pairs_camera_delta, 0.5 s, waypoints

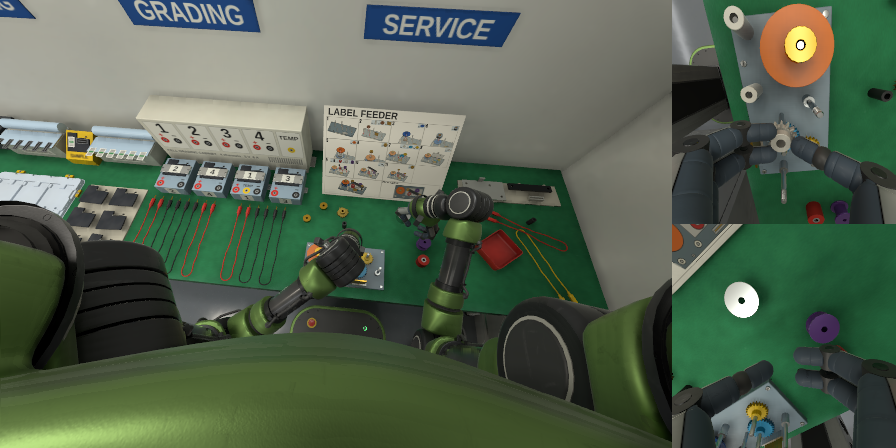R 239 14 767, 0 42 91, 80 54 -25, 19, tips 0 -19 130, 12 17 131, -12 17 130. L 29 106 715, 0 41 91, 29 -87 40, 12, tips 0 15 130, 12 -15 131, -12 -13 130. Base. Camera 785, 0 -42 -91

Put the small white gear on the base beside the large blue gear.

R: position x=-1 y=+0 z=+0 rotation rx=+0.0 ry=+0.1 rz=+0.0 grip=+1 thumb thumb_x=+0 thumb_y=+0 thumb_z=+0 index index_x=+0 index_y=+0 index_z=+0 middle middle_x=+0 middle_y=+0 middle_z=+0 | L: position x=+6 y=+10 z=+13 rotation rx=-0.3 ry=+0.8 rz=+0.6 grip=-12 thumb thumb_x=+0 thumb_y=-4 thumb_z=-2 index index_x=+0 index_y=+3 index_z=-1 middle middle_x=+0 middle_y=+1 middle_z=+0 | base forward=+1 left=+0 turn_left=+0.0
